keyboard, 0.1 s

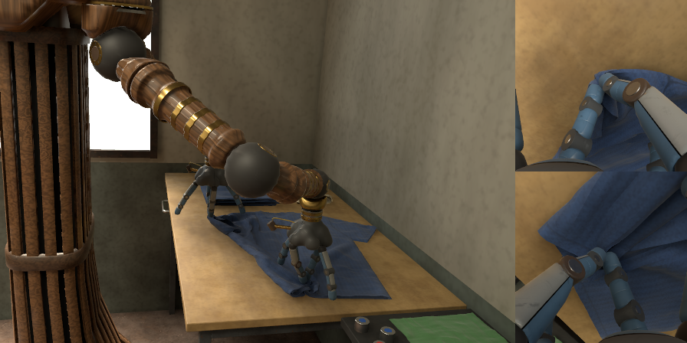R 181 650 1270, 0 100 0, 83 0 56, 0, tips 0 -5 181, 116 0 177, 6 8 183, -115 0 177. L -134 626 1703, 0 100 0, -23 0 97, 0, tips 0 10 182, 121 0 175, 0 -8 183, -121 0 175. Base. Camera 1484, 2 26 97, 100 -7 0

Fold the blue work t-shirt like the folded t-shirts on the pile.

R> thumb 0 -20 7 index 12 0 -7 middle 1 28 16 ring -12 0 -7
